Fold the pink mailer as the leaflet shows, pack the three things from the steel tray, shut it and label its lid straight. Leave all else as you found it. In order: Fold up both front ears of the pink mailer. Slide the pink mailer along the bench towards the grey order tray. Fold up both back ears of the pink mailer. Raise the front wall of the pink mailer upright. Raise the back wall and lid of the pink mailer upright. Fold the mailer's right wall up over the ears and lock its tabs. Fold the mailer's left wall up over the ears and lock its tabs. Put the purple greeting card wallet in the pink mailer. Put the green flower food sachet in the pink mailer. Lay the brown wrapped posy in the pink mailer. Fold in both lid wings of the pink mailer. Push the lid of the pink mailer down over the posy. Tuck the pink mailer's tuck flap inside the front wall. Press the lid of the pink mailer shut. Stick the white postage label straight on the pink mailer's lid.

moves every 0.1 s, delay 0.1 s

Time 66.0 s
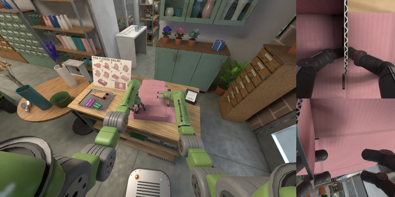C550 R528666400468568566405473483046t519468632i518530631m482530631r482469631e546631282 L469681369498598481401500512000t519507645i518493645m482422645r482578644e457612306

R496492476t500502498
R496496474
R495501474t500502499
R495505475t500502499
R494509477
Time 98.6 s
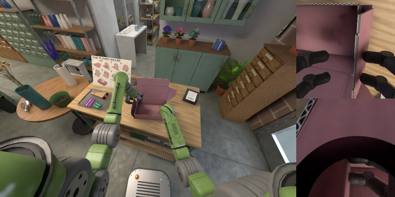C550 R536680370517580558402510516005t519489628i518510623m482510627r482489630e542639259 L467651370525597507403524509045t519530630i518469630m482470631r482530630e448607292

L449497502493500498500t499500500
L449502503496500496500
L450508503498500495500t499501501
L452513504499500494500
L458521503500500493500
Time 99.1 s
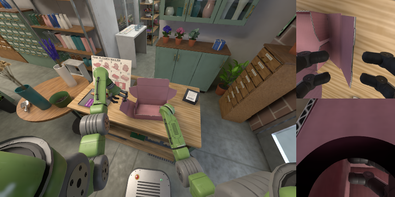C550 R536680370517580558402510516005t519489628i518510623m482510627r482490630e542639259 L439652371532595498406532507045t518530630i518469630m482470631r482530630e435603299

L466532502500500493500
Re500501498 L478530501500499495500e484516505
L491515501
hold
hold
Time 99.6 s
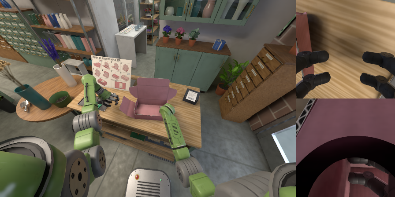C550 R536680370517580558402510516005t519489628i518510623m482510627r482489630e542638259 L427663372541591497409541506045t518530631i518469630m482470631r482530630e428607301

hold
hold
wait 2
L502500500
hold
hold
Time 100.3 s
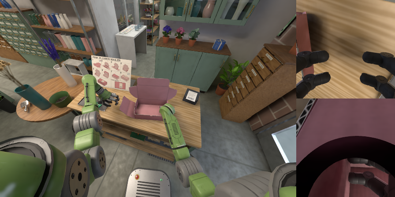C550 R536680370517580558402510516005t519489628i518510623m482510627r482489630e542638259 L427663372541591498409541506045t518530631i518469630m482470631r482530630e428607301

hold
L507514502500501499500
L515525503
L523516501500501500500
L528498499501501502500
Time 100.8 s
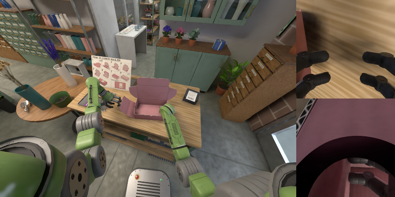C550 R536680370517580558402510516005t519489628i518510623m482510627r482489630e542638259 L433669372541591497409541507045t518530631i518469630m482470631r482530630e431611301

L531487498501500504500
L532484497500500504500
L533484497500500505500
L534485498500500505500
L534487498500500505500
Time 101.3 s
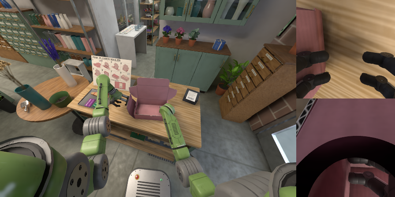C550 R536680370517580558402510516005t519489628i518510623m482510627r482489630e542638259 L449662371533594498406533508045t518530631i518469630m482470631r482530630e441610297

L534490497500500505500
L534496497500500505500
L534502497500500504500
L534508497500500502500i500500501
L530513498500500501500
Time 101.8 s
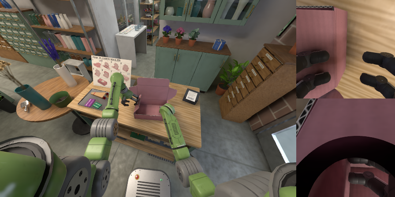C550 R536680370517580558402510516005t519489628i518510623m482510627r482490630e542638259 L467661370526597498404526507044t518530631i518470630m482470631r482530630e449610295

L522521498501500501500
L516527498503500501500
L511527497507500505500i500497502m500498501
L507521497512499509500i500496502
L503516499515498510500
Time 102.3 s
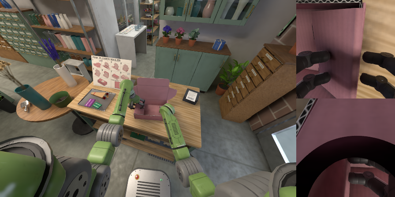C550 R536680370517580558402510516005t519489628i518510623m482510627r482490630e542638259 L475672369518598508402518509045t518531631i518469631m482469631r482530630e454619289

L501514503516498510500
L500512505517498508500r500500501
L499510506517498506500i500501500
L496507506518499504500
L493503507519499502500
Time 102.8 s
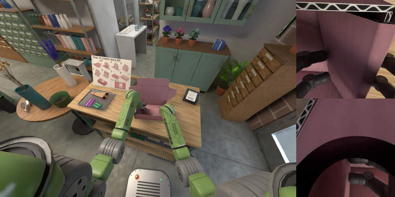C550 R536680370517580558402510516005t519489628i518510623m482511627r482490630e542638259 L475677373505592538400502509047t518531631i518467631m482469631r482531631e455629275

L491502506519499500500i500502500
L491502506518499500500i500503499
L494502504511500500500
Li500504499
L499500501501500500500i500504499
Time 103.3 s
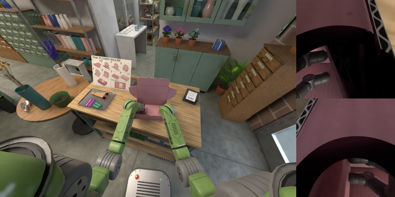C550 R536680370517580558402510516005t519489628i518510623m482510627r482490630e542638260 L472677376505581558400500508047t518531631i518468631m482469631r482531631e452635265

hold
hold
Li500504499
Lt500493500i500501500m500505500r500495500
L499499501501499501500i500499500
L499499501501499502500m500505500r500495500
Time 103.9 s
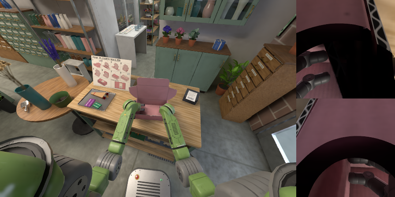C550 R536680370517580558402510516005t519489628i518510623m482510627r482490630e542638259 L472677376505581559400500508043t518527631i518468631m482471631r482528631e452635264

L500500500500499502500m500505500r500495500
L500500500t500498500i500501500m500505500r500495500
L499500500500499502500m500505500r500495500
Lm500501500r500495500
L499503500t500499500r500495500
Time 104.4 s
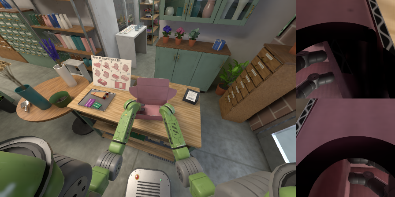C550 R536680370517580558402510516005t519489628i518510623m482511627r482490630e542638259 L471677376501581559400497506040t518523631i518467631m482476632r482521631e452635265

L500505500t500498500i500501500m500500499r500495500
L500506500r500495500
L500504500t500498500r500495500
Lt500498500r500495500
Lt500498500r500495500
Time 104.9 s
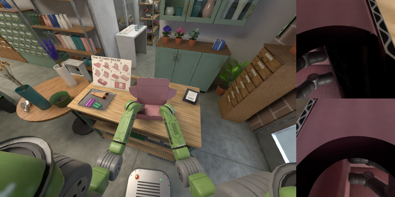C550 R536680370517580558402510516005t519489628i518510623m482510627r482490630e542638259 L471679376501581559400497506037t518520631i518467631m482475631r482514631e452635264

Lt500498500r500500499
L500501500t500498500
Lt500498499
hold
L500501501t500498500
hold
L500501500
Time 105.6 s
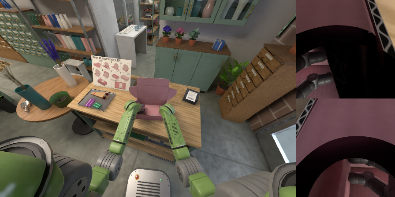C550 R536680370517580558402510516005t519489628i518510623m482510627r482490630e542638259 L471679376501581559400497506033t518516631i518467631m482475631r482514630e452635264

L500502500t500499500
hold
Lt500499500
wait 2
Lt500499500
Lt500502499i500504499m500503499r500497499
L500503500t500499498i500509498m500508497r500493497
L500506500t500496496i500514495m500513494r500489494
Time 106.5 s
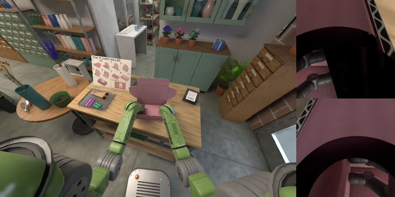C550 R536680370517580558402510516005t519489628i518510623m482510627r482490630e542638259 L471679376501581559400497506031t518515630i518468631m482475631r482513630e452636264

L500507500i500513496m500513495r500489494
L499510500m500512495
L499513500
L499515500
L499518499
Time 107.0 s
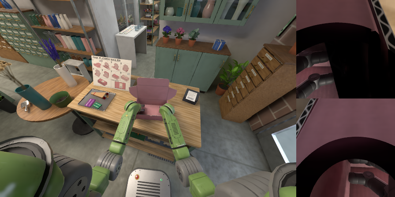C550 R536680371517580558402509516005t519489628i518510624m482511628r482490630e542638260 L471680377502580559400498506026t518514628i518471630m482477629r482513629e452636265

L499521499
L498522499
Li500510497m500511496
hold
hold
L498514499
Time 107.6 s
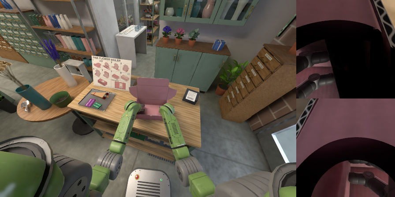C549 R536680371517580558402509516005t519489628i518510624m482511628r482490630e541638261 L471680377502581559400498506026t518514628i518472629m482477629r482513629e452636266

L498506499t500498499i500508498m500508497r500491496
L499498499t500499500i500507498m500507498r500492497
L499492499i500506498
L499491500501500501500m500506498r500493498
Lt501500500i500505499r500494498
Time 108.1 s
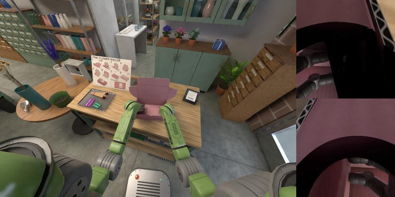C550 R536680370517580558402509516005t519489628i518510623m482510627r482490630e542638259 L471678375500581558400497505027t518514629i518471630m482477630r482513629e452635264

Lr500495498
hold
Lt500498499i500507497m500508497r500493496
L500500501t499493496i500516493m500516492r500485491
Lt499488492i500525487m500524486r500477484
L500501501m500524486
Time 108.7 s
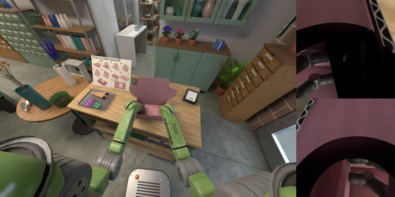C550 R536680370517580558402509516005t519489628i518510623m482510627r482489630e542638259 L471678376500581559400496505021t518512628i518475630m482479629r482511629e453635265

Li500520489m500522487
L501502500501501500500i500512495m500517490r500478484
Li500504500m500513492
L503500500t501487493i500510496m500515492r500476482
hold
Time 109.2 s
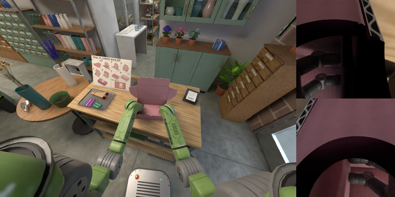C550 R536680370517580558402509516005t519489628i518510623m482510627r482489630e542638259 L471679376499582558400496505006t517509627i518487625m482487627r482508629e453635265

Li500511494m500516492r500476482
Li500512493
L504500500t500491493i500510494m500515493r500479483
L504503500t500494495i500505497m500510496r500483487
L503506500t500496497i500502499m500506498r500486490
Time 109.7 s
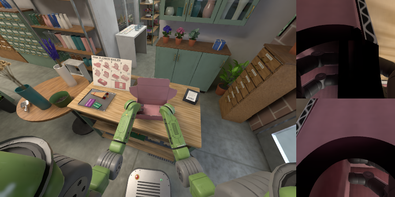C550 R536680370518580558402510517005t519489628i518510623m482510627r482489630e542638259 L471679376500581558400496505005t518508628i518487625m482487628r482508630e453635265

L503508500t500497499i500500499m500504500r500488492
L503511500t500499499i500499500m499502500r500490493
L503514500t501500500i500498501m499501501r499491494
L503517499i500496503m500503498r500493496
L503519499i500495503m500502499r500493497
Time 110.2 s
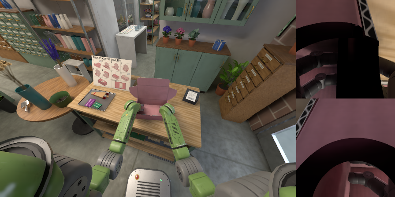C550 R536680371518580558402510517005t519489628i518510624m482510627r482490630e542638260 L471680377500581558400496505008t519509628i518484626m482486628r482508629e453635266

L502522499501501500500r500494497
Lt499500500m500501500
Lr500494498
hold
hold
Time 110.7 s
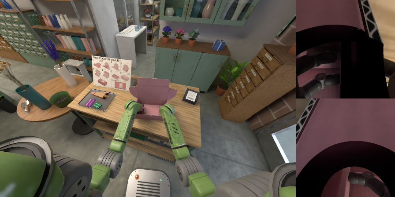C549 R536680371518580558402510517005t519489628i518510624m482510627r482489630e542638261 L471681377500582557400497506013t518510628i518481628m482487628r482508629e453635268

R500509500500498501500t499508495i500492497m500485491r500521487 L502518500m500501500r500495498
R500507501500498502500t500503498i500497499m500494497r500508496 L502515500m500501500r500498499
R500506501500497502500t500499500i500500501m500501500r500501500 L502512500t500501500m500499500r500501500
R500504502500497503500t500499500i500501500r500499500 L502510501i500498500
R500503502500497503500t500498500i500502500m500503500r500499500 L502507501t500502500i500497500m500498500r500501500
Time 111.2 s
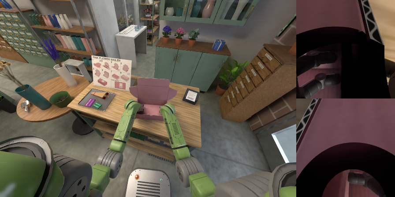C550 R536680370515580558401508515007t519486628i518510624m482510627r482487631e542638260 L471680377501582557400497506014t518511628i518480628m482486628r482510629e453635267

R501502503501496503500t500498500i500503500m500503501 L501504501t500503500i500497500m500497500r500502500
R501500503501496503500t500495501i500507501m500507501r500495499 L501502501t500508501i500494501m500493501r500507500
R501499501500497503500t500488502i500514505m500513502r500486499 L501500501t500514501i500488505m500488501r500518500
Rt500485503i500514505m500513502r500484498 L501500500t500512502i500490504m500490502r500515501
Rt499491502i500510504r500489499 Lt500508501i500494501
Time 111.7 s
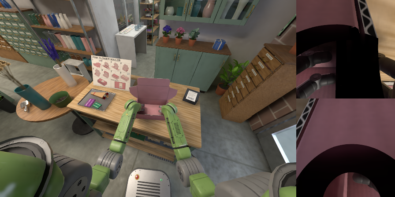C550 R536679370510581558401504512032t519474631i518522628m482522629r482475630e543638258 L471680376500581558400496506038t518524630i518470632m482476629r482524630e453635265

R501500499t499498501i500504502m500505501r500497500 Lt500503501i500499498
R501500499501499501500r500501501
Rt500502499i500501501r500502501 Li500502499
Li500503500
R501499499500499501500r500501500 L500500499i500504501
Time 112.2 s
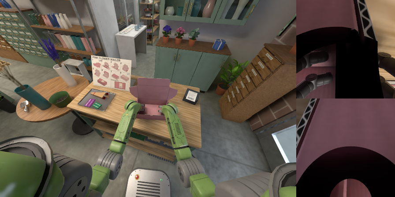C550 R536679370509581559401504511038t518473631i518527630m482527630r482472631e543638258 L471679376500581559400496506041t518527631i518470630m482473630r482527630e453635265

R500488498499498502500 L500491498500502498500e499501500
R500474497498497504500 L501481497499503497500e499499502
R500464495495498503500 L501473496497502497500
R503462492493499502500 L500469496495500499500
R511466488493500501500 L498470494493499500500
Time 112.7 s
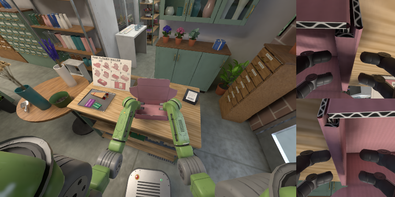C550 R536666368504584553400500508038t518473631i518527630m482527630r482472631e543634261 L471670375504583555400500508038t518527631i518473631m482473630r482527630e453633266

R520473484493500501500 L497472493493498500500
R530480479493500501500e508496501 L495477491492496499500
R538485474493500500500e510497496 L493481489491494499500e501493507
R541487472493500500500 L491485487490492499500
R542487472493500500500 L489489487490491499500
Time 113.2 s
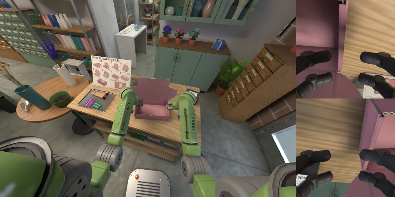C550 R552656356503590543400499508038t518473631i518527630m482527630r482472631e547631259 L468659369502591542400502499038t518527631i518473631m482473630r482527630e453628272

R542488473493500500500 L488491486490490498500
R541488473493501500500 L488490486490490498500
R541488473493501500500 L489490486490491498500
R541488472493500500500 L489490486489491499500
R542487472494500500500 L488491486489490499500
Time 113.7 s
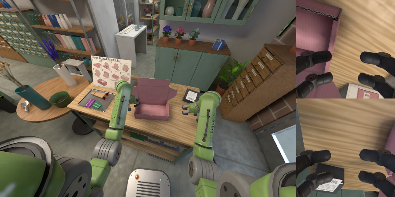C550 R575649342502595532400500508038t518473631i518527630m482527630r482472631e553626257 L462654362499597524402504481038t518527631i518473631m482473630r482527630e452620275

R541488473494501500500 L488490486490490498500
R541487473493501500500 L488490485490491498500
R541487472493500500500 L488490485490491498500
R540488473494500500500 L489491486490490498500
R537489475494500500500e508492502 L489491487490491499500e497485506
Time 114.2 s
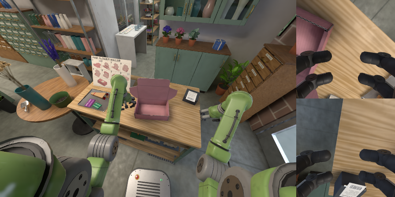C550 R597643327501598521400499508038t518473631i518527630m482527630r482472631e559618257 L455649354500600506407502462038t518527631i518473631m482473630r482527630e450610277

R523492484 L493494492494495500500
R508496494498501500500 L497498497498498500500
hold
hold
hold
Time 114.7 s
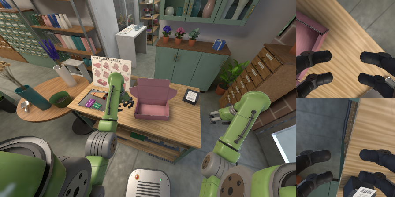C550 R603641323501598518400499509038t518473631i518527630m482527630r482472631e561616257 L454647351500600500409500458038t518527631i518473631m482473630r482527630e450608278

hold
hold
R499499498 L499500498
hold
L499499499
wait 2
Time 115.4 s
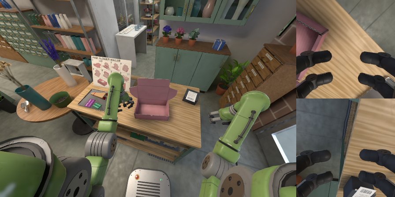C550 R603641323501598518400500509038t518473631i518527630m482527630r482472631e561616257 L454647351500600500409500458038t518527631i518473631m482473630r482527630e450608278

Lt500502502i500498502m500498502r500502502
Lt500509508i500490509m500489509r500510509
Lt500523515i500473516m500473516r500527516
Lt500539514i500461514m500461514r500539514
Lt500532508i500466506m500466507r500534507
Lt501522500i500480499m500479500r500520500
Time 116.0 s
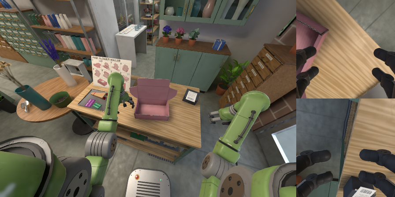C550 R603641323501598518400500509038t518473631i518527630m482527630r482472631e561616257 L454647351500600500409500458115t518565648i518434648m482434648r482567648e450608278

Lt501509499i500492499m500492499
Lt500505499
Li500499500
Rt500499502i500502502m500502502r500499502
Rt500491508i500510509m500511509r500490509
Rt500476516i500527516m500527516r500473516
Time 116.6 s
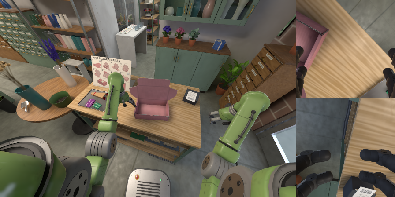C550 R603641323501598518400500509044t518470634i518530634m482530634r482470634e561616257 L454647351500600500409500458126t518574647i518426647m482426647r482573647e450608278

Rt500466514i500539514m500539514r500461513
Rt500465507i500534507m500534507r500466506
Rt500477500i500520500m500520500r500480500
hold
hold
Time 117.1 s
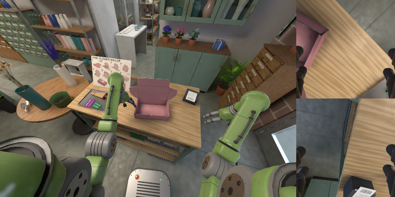C550 R603641323501598518400500509126t519427647i518573647m482573647r482427646e561616257 L454647351500600500409500458126t518574647i518426647m482426647r482573647e450608278

Rt500499500m500501500
Ri500501500 B502502500
B507511500
B515523501
B524534501
